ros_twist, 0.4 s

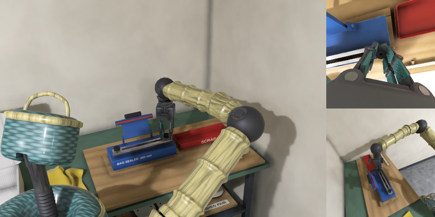R 773 -91 957, -1 0 -100, 17 -99 0, 25. Camera -472 -503 1777, 84 28 -47, 30 -95 -3

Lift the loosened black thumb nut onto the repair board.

twist: {linear: {x: 0.002, y: -0.002, z: 0.000}, angular: {x: -0.01, y: 0.00, z: 1.99}}
gripper: {position: 0.000}
